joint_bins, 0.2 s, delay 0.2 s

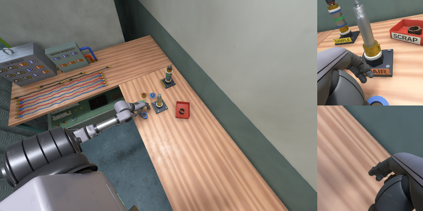R joints -44 44 119 11 -36 35, 291 -413 102, 0 0 -100, 100 0 0, 96, tips 15 -12 123, 26 105 124, 5 106 125, -16 106 122, -40 102 103. L joints -25 32 107 29 -36 29, 373 386 69, 11 -31 -94, -97 -24 -3, 63, tips 15 -8 124, 24 -86 126, 5 -85 125, -11 -40 66, -27 -38 59. Torso joints 635. Base. Head 48 62. Camera 203 47 879, 31 34 -89, 74 -67 0

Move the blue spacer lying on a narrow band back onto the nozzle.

127 129 128 128 129 129 255 128 128 128 128 128 128 128 128 128 128 128 128 128 128 128 130 131 122 151 128 99 166 128 128 128 128 128 128 128 128 128 128 128 128 128 128 128 128 128 128 128 128 128
